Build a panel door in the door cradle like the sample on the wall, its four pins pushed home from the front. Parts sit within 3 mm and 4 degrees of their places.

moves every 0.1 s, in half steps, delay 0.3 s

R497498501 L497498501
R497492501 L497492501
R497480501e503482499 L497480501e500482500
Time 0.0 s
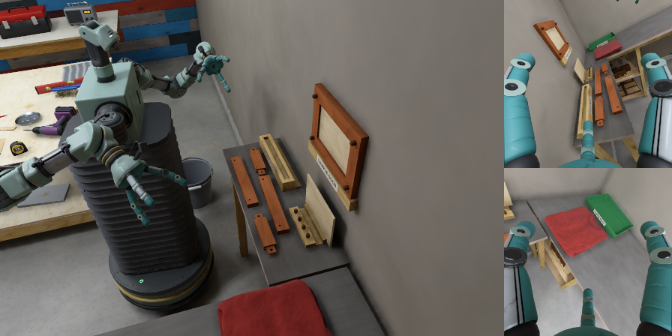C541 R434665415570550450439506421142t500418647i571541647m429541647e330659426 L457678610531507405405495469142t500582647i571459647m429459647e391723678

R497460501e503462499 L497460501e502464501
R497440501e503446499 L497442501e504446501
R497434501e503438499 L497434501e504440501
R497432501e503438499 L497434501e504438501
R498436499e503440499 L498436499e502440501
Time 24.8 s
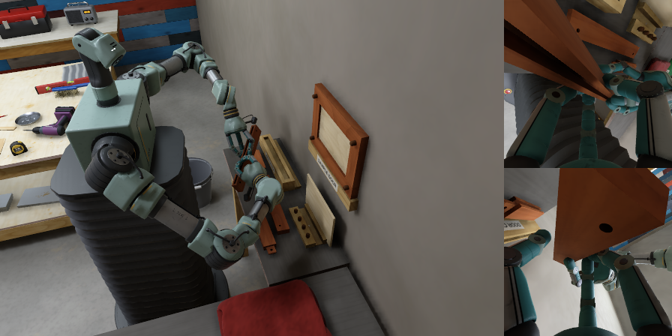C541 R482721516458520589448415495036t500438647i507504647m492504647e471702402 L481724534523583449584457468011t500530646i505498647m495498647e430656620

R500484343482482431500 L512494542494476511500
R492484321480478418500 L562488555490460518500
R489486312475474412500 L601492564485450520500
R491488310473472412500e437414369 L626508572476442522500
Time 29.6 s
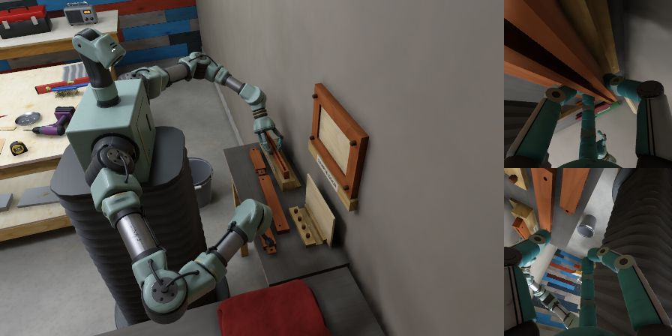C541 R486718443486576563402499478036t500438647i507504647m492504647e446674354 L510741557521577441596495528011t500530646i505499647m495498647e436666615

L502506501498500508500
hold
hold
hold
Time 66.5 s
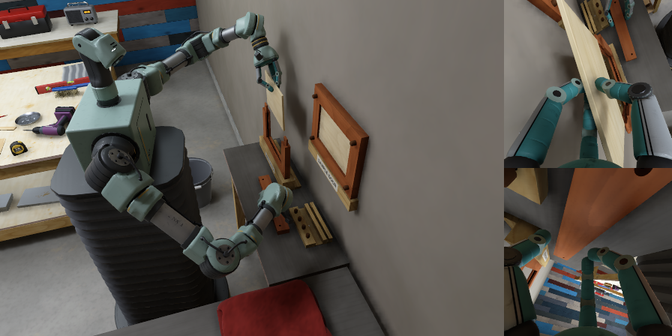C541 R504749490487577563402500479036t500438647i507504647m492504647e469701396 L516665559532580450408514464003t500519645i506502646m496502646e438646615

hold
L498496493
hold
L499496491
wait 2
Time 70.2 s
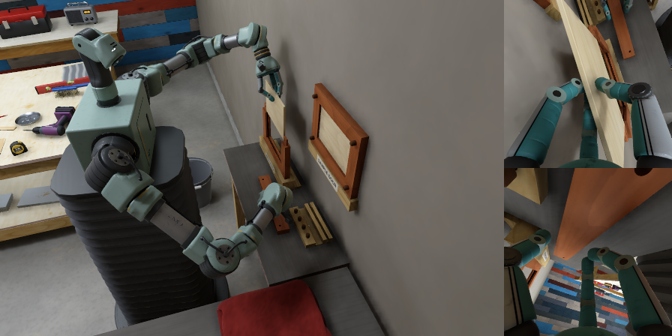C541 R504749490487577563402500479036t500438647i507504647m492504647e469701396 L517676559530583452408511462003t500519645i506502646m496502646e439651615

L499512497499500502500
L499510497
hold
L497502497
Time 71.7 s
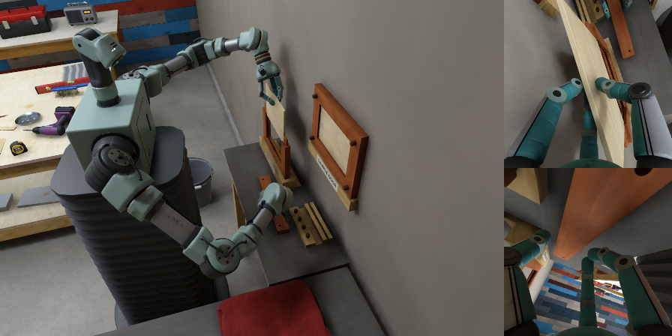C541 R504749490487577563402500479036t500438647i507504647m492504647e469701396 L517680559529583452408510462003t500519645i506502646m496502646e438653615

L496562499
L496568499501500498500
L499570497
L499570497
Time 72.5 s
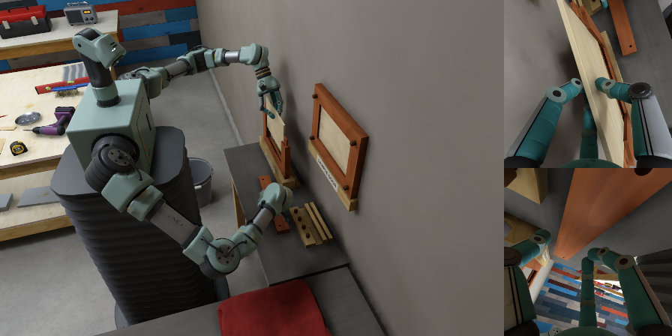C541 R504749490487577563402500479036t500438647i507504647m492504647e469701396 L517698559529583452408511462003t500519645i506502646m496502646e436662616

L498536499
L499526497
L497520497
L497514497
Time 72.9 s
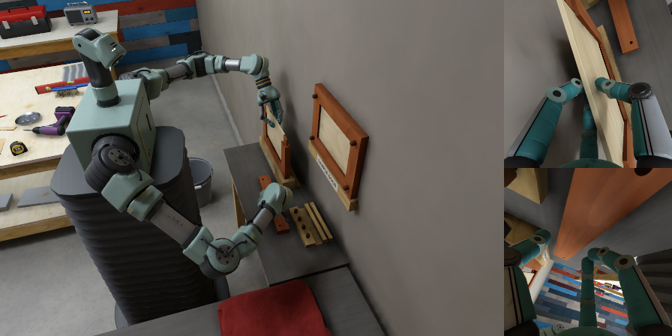C541 R504749490487577563402500479036t500438647i507504647m492504647e469701396 L516708559530582451408511462003t500519645i506502646m496502646e434667615

hold
hold
hold
hold
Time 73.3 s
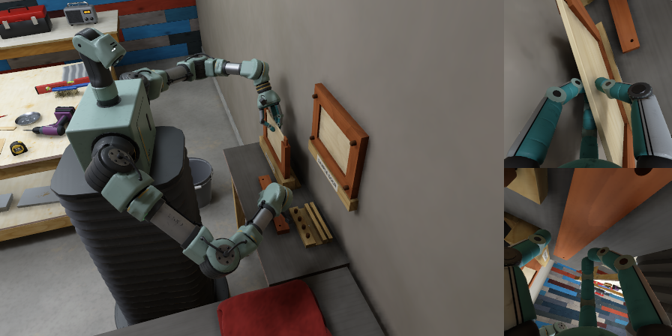C541 R504749490487577563402500479036t500438647i507504647m492504647e469701396 L516711559530582451408511462003t500519645i506502646m496502646e434668615

L499498497t500513500i501494501m497494501
Lt500511499
Lt500509497
Lt500515500
Lt500511502
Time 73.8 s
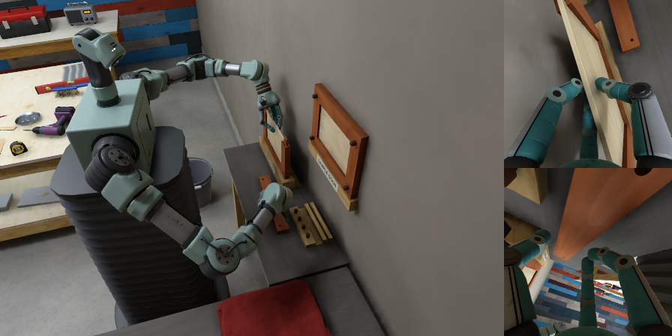C541 R504749490487577563402500479036t500438647i507504647m492504647e469701396 L517711559530582451408511462007t500523645i507501647m495500646e434668615

Lt500508503
hold
Lt500500501
hold
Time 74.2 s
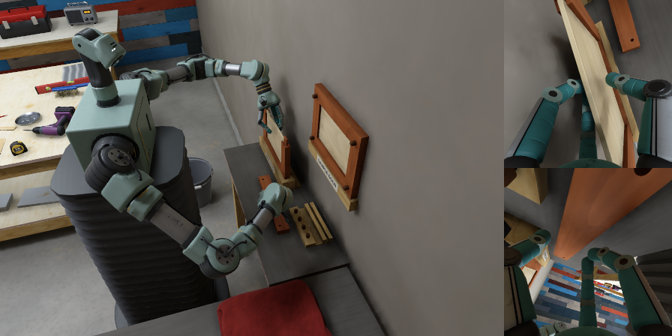C541 R504749490487577563402500479036t500438647i507504647m492504647e469701396 L517711559530582451408511462022t500540646i507496647m492496647e434669615

hold
R499500497
R499504497502500501500
R499512496
R497520495
R497526495
R497530495
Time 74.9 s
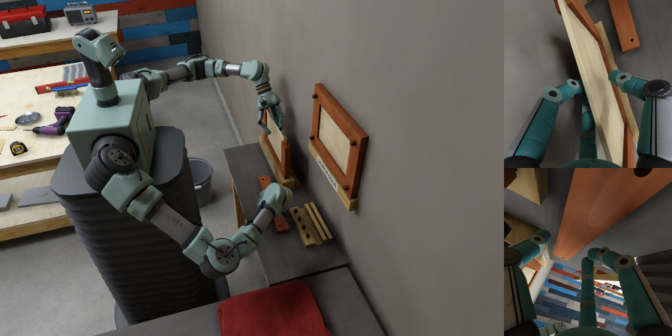C541 R504749489486577563402500479036t500438647i507504647m492504647e468702396 L517711559530582451408511462022t500540646i507496647m492496647e434669615

R499526497
R499518497
hold
hold
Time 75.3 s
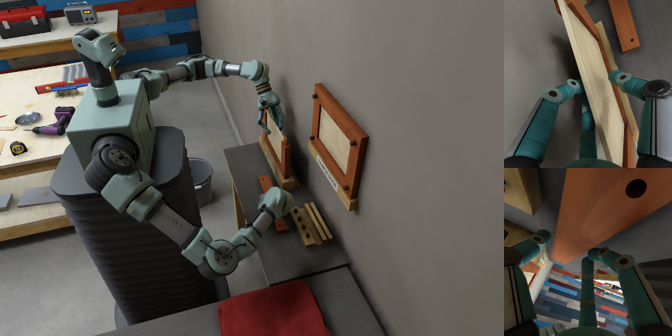C541 R504754489486576563402500479036t500438647i507504647m492504647e467704397 L517711559530582451408511462022t500540646i507496647m492496647e434669615

hold
hold
hold
R498498499t500509500i496498500m504498500 L493482508
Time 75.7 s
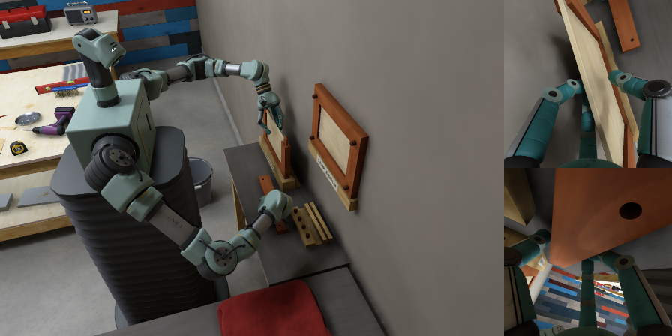C541 R504755489486576563402500479036t500438647i507504647m492504647e467705397 L517711559530582451408511462022t500540646i507496647m492496647e434669615

R500498500t500510500 L490466520
L485450527498498499500
R503498499i495498497m506497496 L481442526492496504500
Rt500513499i484491488m517491488 L477436499477488512500
R503498499t500524497i474485479m527485478 L470438468460482521500
Rt500528495i471484474m530483473 L449466429445476529500
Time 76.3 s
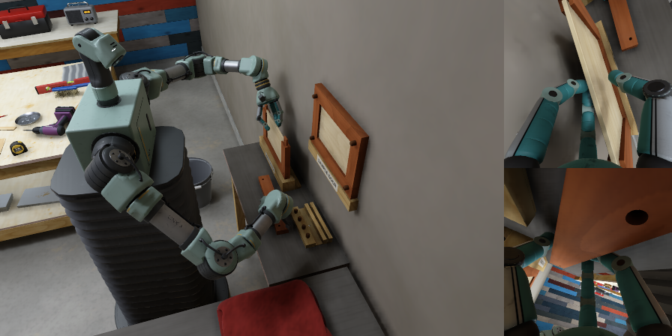C541 R504755489486576563402500479030t500445647i506503648m493503648e467705398 L515706562530582451408510461022t500539646i507496647m492496647e432666617

R501494498 L423506406437474534500
R501476498t500528494i471484474m531483473 L402552400435476538500
R498456499501498498500 L394580403437480539500
R494442498501490490500t500528495 L402598406442484538500
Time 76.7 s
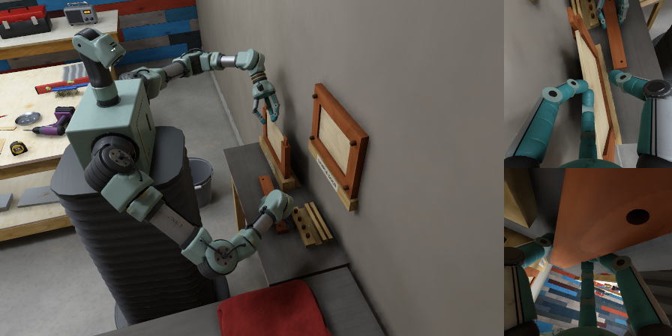C541 R505755489486576563402500479026t500447646i504502646m495502647e467705398 L509700554526571435413488452022t500539646i507496647m493496647e428666619

R488440498501478477500t500527495 L416602408446488537500
R473442500503458457500 L443594408452492537500
R457444503505438439500 L467576414457494535500
R441442513508424423500 L486550433468496528500
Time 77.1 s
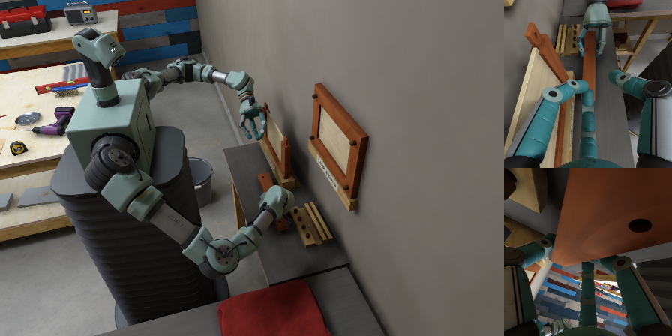C541 R504748489487577562404506473026t500448646i504502646m495503647e469702396 L492715537520549415426452454022t500539646i507496647m493496647e419676620

R436436524510420415500 L493528456479496519500
R447422534516426417500 L497510478488498511500
R465410537519440426500
R486418529518458443500
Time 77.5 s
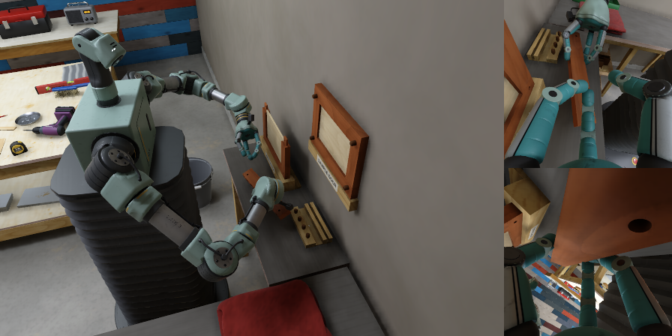C541 R496739491494578562431542441026t500448646i504503646m495503647e467701393 L490723527516537408435434462022t500539646i507496647m493496647e419687615

R500434519517474461500
R505456510511486478500
R503474503507494490500
R500486500504498495500
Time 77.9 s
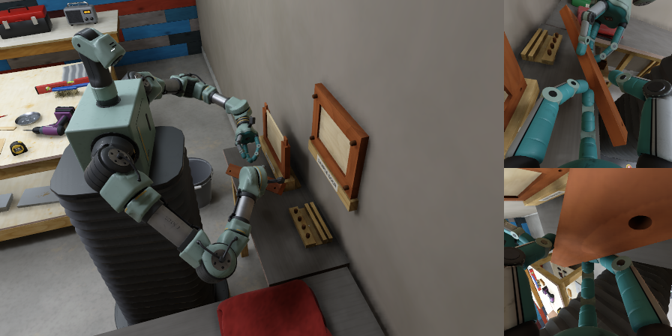C541 R494727496503573569463564433026t500448646i504503646m495503647e467701392 L489723526516535408436432463022t500539646i507496647m493496647e420689615

hold
hold
hold
L500500494
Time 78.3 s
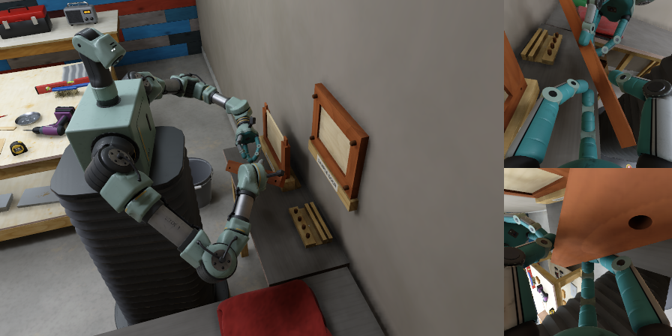C541 R494725497504571570466567434026t500448646i504503646m495503647e467700392 L489723526516535408436432463022t500539646i507496647m493496647e420688615

L502502488
L504506474499502497500
L507508464
L508512456
L507512452498502499500
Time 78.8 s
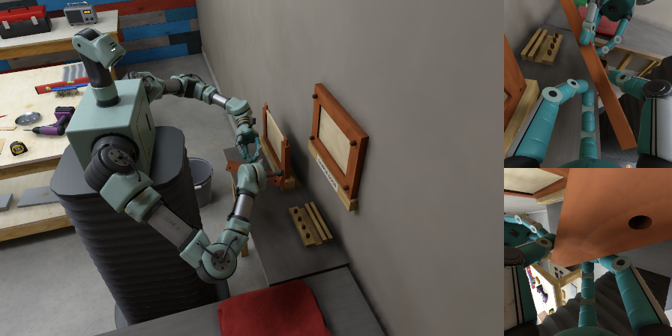C541 R494725497504571570466567434026t500448646i504503646m495503647e467700392 L490723525516535408436432463022t500539646i507496647m493496647e421689614

L506512454
L504512455
L503510465
L500506473
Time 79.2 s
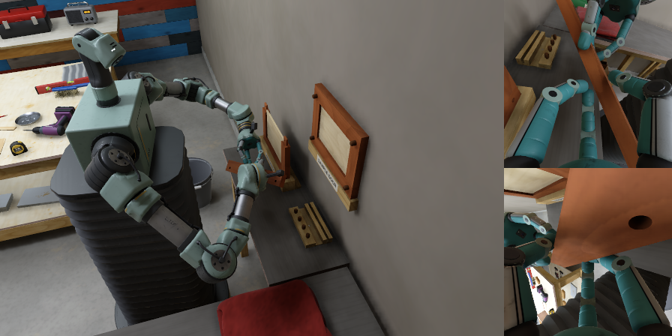C541 R494725497504571570466567434026t500448646i504503646m495503647e467700392 L491726518515534407435432465022t500539646i507496647m493496647e424693610

L500502485
hold
hold
hold
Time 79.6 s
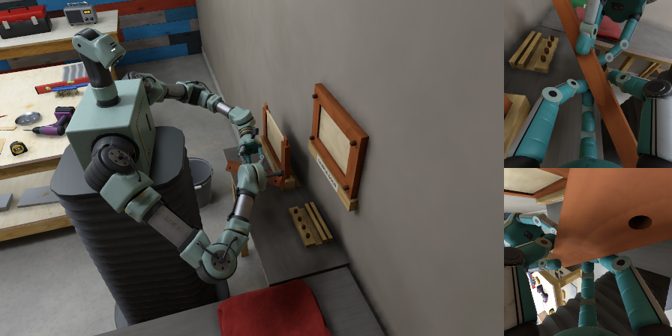C541 R494725497504571570466567434026t500448646i504503646m495503647e467700392 L492727513515534407435432465022t500539646i507496647m493496647e426695608

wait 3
L498498499
hold
hold
Lt500496500i496502499m504502499
L496496499
L495494496t500496500
Lt500496500
L495494496t500496500i497501499
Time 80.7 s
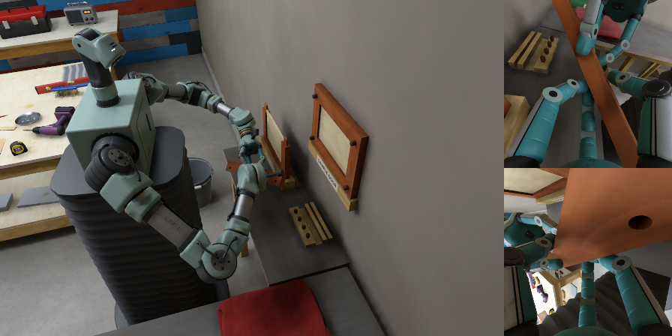C541 R494725497504571570466567434026t500448646i504503646m495503647e467700392 L492727513515534407435432465018t500536646i507497648m493497647e427695608

L495494496503500499500t500496500
L495494496t500496499i492504496m507504496
L495494496t500487496i481510487m519510487
Lt500479491i472516476m528516476
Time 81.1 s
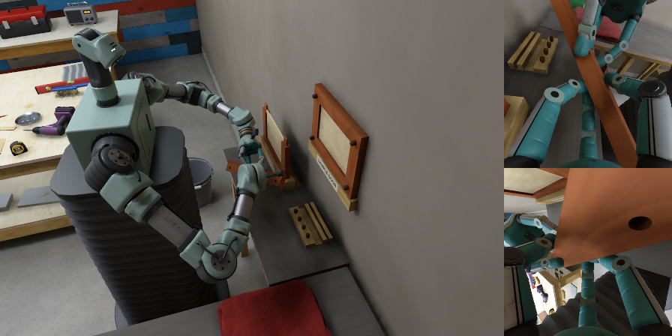C541 R494725497504571570466567434026t500448646i504503646m495503647e467700392 L492727513515534407435432465016t500533647i507497648m493497648e426695608

L496496499t500476490i470517473m531516473
Li470517473m531516473
hold
Lm530516474
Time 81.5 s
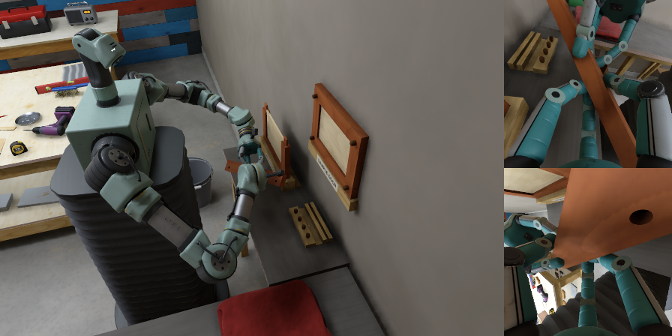C541 R494725497504571570466567434026t500448646i504503646m495503647e467700392 L491727513515535407435433464011t500531646i505498647m495498646e427694609

hold
Rt500501500i487492491m515491489
Rt500484499i503501501m499501500
Rt500481498
Rt500480497m499502500
Rt500496500
Rt500507501
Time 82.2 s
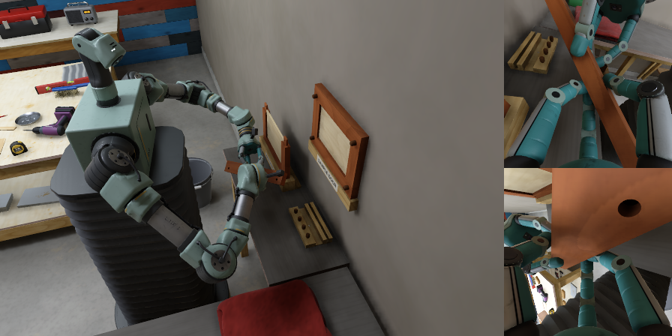C541 R494725497504571570466567434037t500436646i507502647m493503647e467700392 L491727513515535407435433464011t500531646i505498646m495499646e426694609

Rt500511502
hold
hold
hold
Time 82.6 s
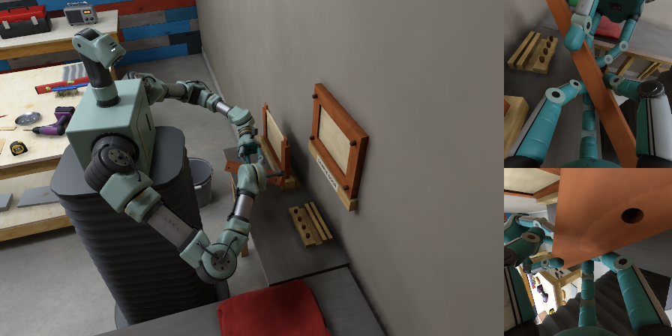C541 R494725497504571570466567434038t500435646i507504647m492504647e467700392 L491727513515535407435433464011t500531646i505498646m495499646e426694609

R497486484t500514500i508505499m492505499 L509510505
R496472467t500517500 L520520515501500496500
R494460454499502502500t500515500m493504500 L524522531506500481500
R494458454499504504500t500499500i500500499m499500500 L514510549513500464500
R494468467498514512500t500506499i489494494m511494494 L489476574522502450500
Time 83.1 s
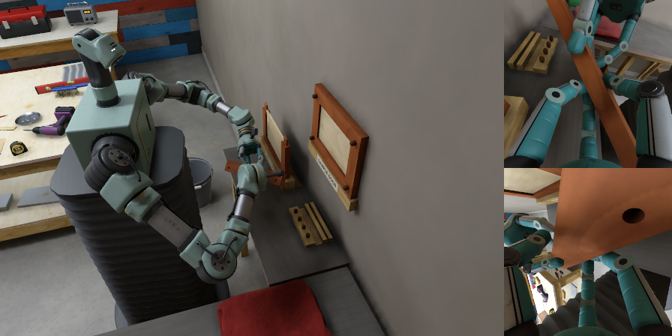C541 R494724496504571570466567434036t500445646i510506647m490506646e467699390 L492727513515535407435433464011t500531646i505498646m495499646e427695608

R493478481495524522500t500504500i501501500m499501500 L467438598530504445500
R494488492495534530500t500512500 L464404612537508449500
R494492498492542533500t500511501i507504503m493504503 L479382617541510456500
R494494498493546534500t500511501 L507370609542514467500
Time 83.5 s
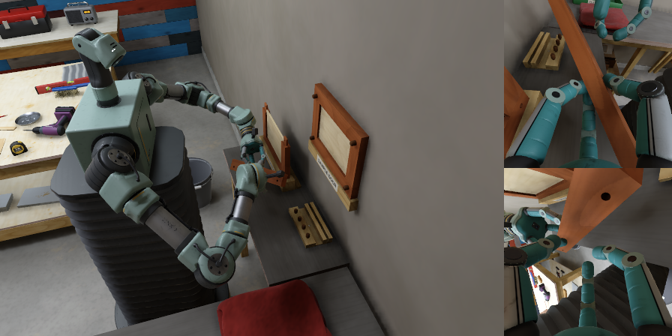C541 R494719489504572569459565436027t500456646i508505643m491505644e467694385 L493727523522540411422452459011t500531646i505498646m495499646e421692613

R496494499492550533500t500512500 L529368601543516476500
R496496499494550532500t500513500 L547372589541518484500
R494494500495550530500t500513499 L559380578540518487500
R492496499495550530500t500508497i490494495m510494495 L567390565536518493500
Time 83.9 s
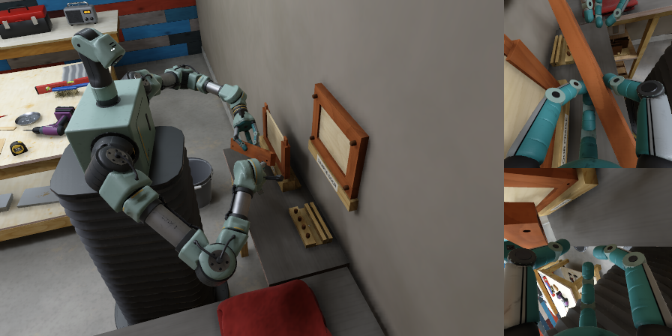C541 R493718489507576565434552446028t500469647i515509646m485509646e469691386 L492709542526553420412479457011t500531646i505499646m495499646e415675622

R491496501495552528500t500503500i501500500m499500500 L572396558533518494500
R491496501495552528500t500504499i496497498m505497498 L574408551532518498500
R493496502496554526500t500510496i490494494m510494494 L576422545532520498500
R494496500498554527500t500500501i501501501m499500501 L571450535532520500500
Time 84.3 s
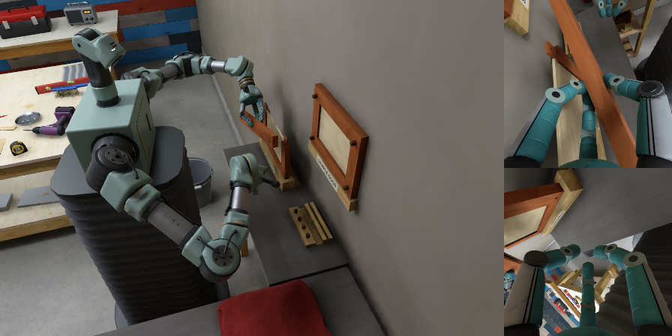C541 R493718489511579560415539465013t500481645i510506644m489506644e472689387 L502693554522567430407492463011t500531646i505499646m495499646e424665621

R494496500498554525500t500497502i506504503m494504503 L561480526530520499500
R492496499500554525500t500495503e512496521 L541510515521514498500
R491496501500554525500 L521528507
R491498501502556526500 L508528502
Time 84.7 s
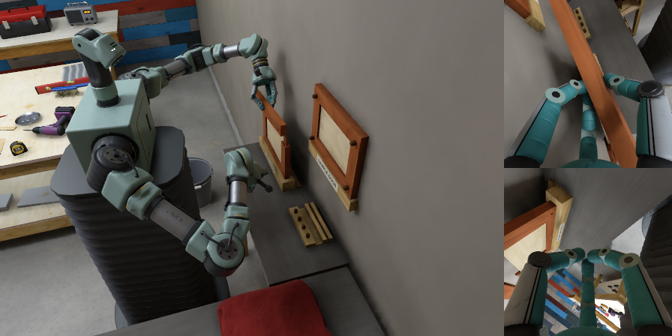C541 R492718489516582555405527487006t500485645i508505643m491504643e475687390 L512684560516577438404498472011t500531646i505499646m495499646e439657614

R491498501503556524500 L500520500
R491498501505558525500 L498508499
R491496501505558525500
R491496501507560525500
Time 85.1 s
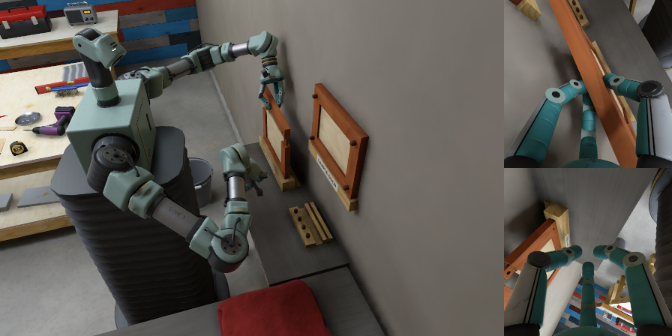C541 R492718489520584550402513516019t500482646i515509646m485509646e476686393 L517688562514581443403500477011t500531646i505499646m495499646e442658612

R491498501506560527500
R491498501509560526500
R491498501509560526500
R489498501509562526500e510496520
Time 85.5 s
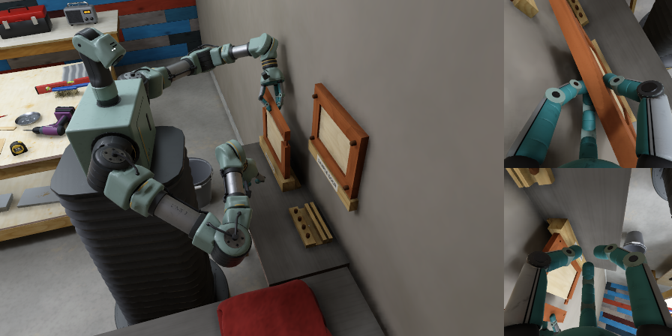C541 R491718490524586545411500546019t500482646i515509646m485509646e479684396 L517689562514581444403500476011t500531646i505499646m495499646e442658612

R491496501510562526500
R491496501511562525500
R491496501512562523500
R491498501512562523500
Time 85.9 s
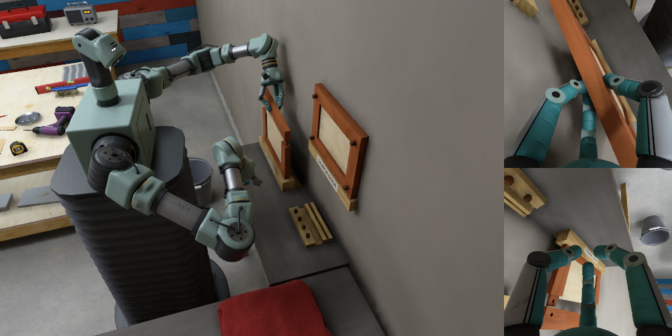C541 R490718490525588541432486572019t500482646i515509646m485509646e480683399 L517689562514581443403500476011t500531646i505499646m495499646e442658612

R493498502514562521500
R496496501513558519500
R496496501512552516500
R496496499511544512500e503502511
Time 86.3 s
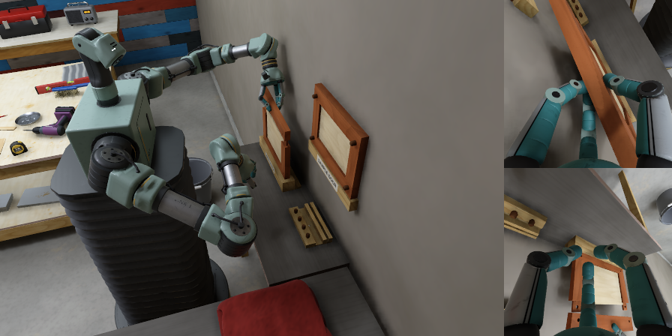C541 R489718491527589537461475589019t500482646i515509646m485509646e482681401 L517689562514581443403500476011t500531646i505499646m495499646e442658612

R496498499508536509500
R496498499506524506500
R496498499503514503500
hold
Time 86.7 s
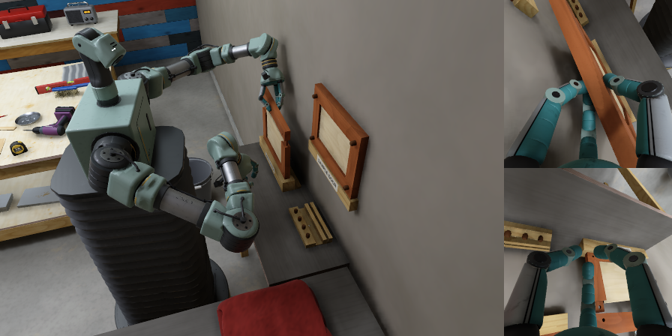C541 R489718491530589535489467594019t500482646i515509646m485509646e483681403 L517689562514581443403500476011t500531646i505499646m495499646e442658612

hold
hold
hold
hold
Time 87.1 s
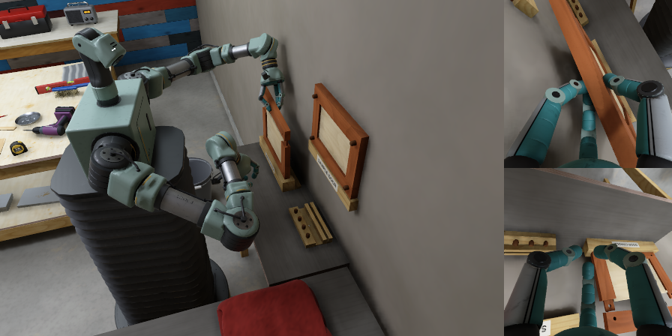C541 R488718491531589534498465594019t500482646i515509646m485509646e483681404 L517689562514581443403500476011t500531646i505499646m495499646e442658612

hold
R497496497 L497496497
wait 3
L499498497496500501500
L499500497494500500500
L499502496489500501500
L499504496
L499508497494500500500
